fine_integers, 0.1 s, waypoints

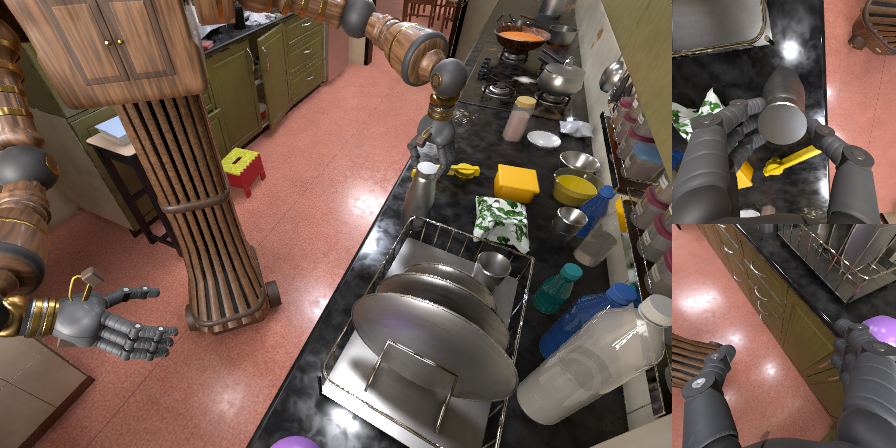R 632 -22 170, -9 79 -60, 96 23 15, 115, tips 0 -68 145, 23 65 147, 0 65 147, -23 65 147. L 426 659 203, 0 0 -100, -88 -48 0, 53, tips 0 34 145, 23 -29 146, 0 -36 147, -23 -27 147. Camera 1033 182 721, -66 24 -71, 33 94 0
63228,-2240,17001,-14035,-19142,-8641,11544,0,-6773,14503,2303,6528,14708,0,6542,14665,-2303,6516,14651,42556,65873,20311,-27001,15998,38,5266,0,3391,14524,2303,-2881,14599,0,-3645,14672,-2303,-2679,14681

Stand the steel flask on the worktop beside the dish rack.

63194,-2120,16770,-14013,-19157,-8638,11552,0,-6735,14512,2303,6542,14707,0,6501,14657,-2303,6553,14642,42522,65911,20167,-27084,15893,31,6035,0,3806,14525,2303,-3373,14600,0,-4144,14668,-2303,-3154,14673
